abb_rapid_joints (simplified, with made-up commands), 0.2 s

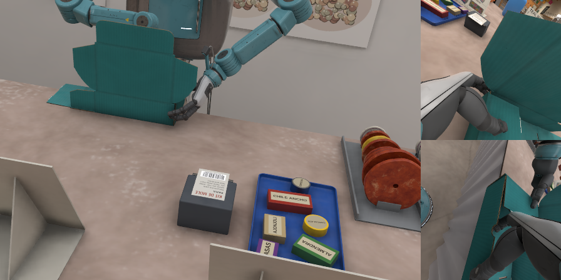R joints 63 21 -82 106 40 -87 19, 414 -53 38, 0 -47 -88, 52 75 -40, 94, tips 15 -9 123, 20 93 127, 4 106 126. L joints 90 39 -127 97 163 17 28, 543 86 73, 12 -91 -39, -83 -31 47, 73, tips 14 -3 124, 21 -91 126, 4 -91 125. Torso joints 298. Base. Camera 1910 324 747, -87 -6 -50, -14 98 12
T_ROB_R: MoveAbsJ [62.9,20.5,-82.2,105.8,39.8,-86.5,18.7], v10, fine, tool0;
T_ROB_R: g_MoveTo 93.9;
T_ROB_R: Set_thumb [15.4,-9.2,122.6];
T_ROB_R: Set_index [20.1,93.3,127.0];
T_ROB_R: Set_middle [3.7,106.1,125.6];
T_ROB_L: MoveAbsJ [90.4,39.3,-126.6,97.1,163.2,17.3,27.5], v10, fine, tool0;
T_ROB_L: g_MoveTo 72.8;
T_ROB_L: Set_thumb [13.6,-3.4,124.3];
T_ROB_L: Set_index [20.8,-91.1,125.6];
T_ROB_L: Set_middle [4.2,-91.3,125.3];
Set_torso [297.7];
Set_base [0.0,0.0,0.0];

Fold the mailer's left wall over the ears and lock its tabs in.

T_ROB_R: MoveAbsJ [63.1,19.5,-82.5,103.1,41.6,-86.7,16.9], v60, fine, tool0;
T_ROB_R: g_MoveTo 95.6;
T_ROB_R: Set_thumb [11.3,-7.2,122.6];
T_ROB_R: Set_index [21.1,99.3,125.0];
T_ROB_R: Set_middle [8.5,110.1,125.5];
T_ROB_L: MoveAbsJ [89.8,39.5,-126.2,96.6,162.7,17.2,27.4], v20, fine, tool0;
T_ROB_L: g_MoveTo 57.2;
T_ROB_L: Set_thumb [11.0,-9.3,125.3];
T_ROB_L: Set_index [20.8,-91.4,125.6];
T_ROB_L: Set_middle [4.2,-91.1,125.2];
